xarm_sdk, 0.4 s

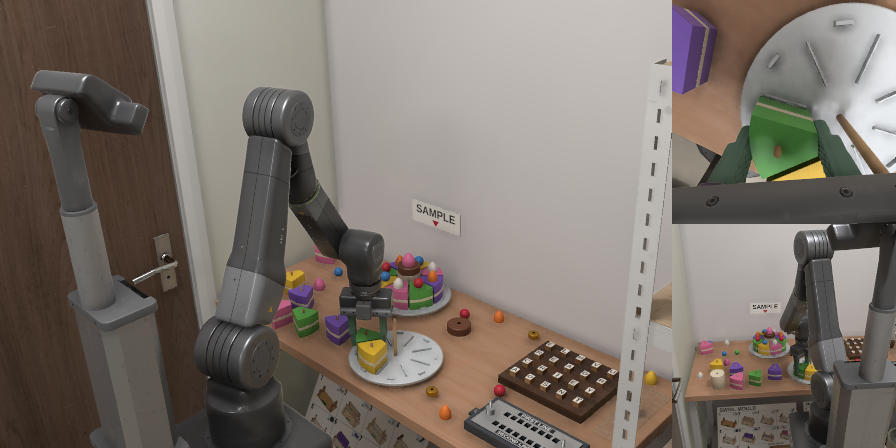R 417 39 51, 0 0 -100, 62 -79 0, 53. Base. Camera -555 -1050 999, 58 70 -41, 75 -66 -7
arm.set_servo_cartesian([416.6, 38.7, 51.2, 179.9, 0.1, 38.1])
arm.set_gripper_position(412)
base.move(0.0, 0.0, 0.0)

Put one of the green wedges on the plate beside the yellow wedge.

arm.set_servo_cartesian([416.0, 38.6, 50.7, 179.9, 0.1, 38.1])
arm.set_gripper_position(489)
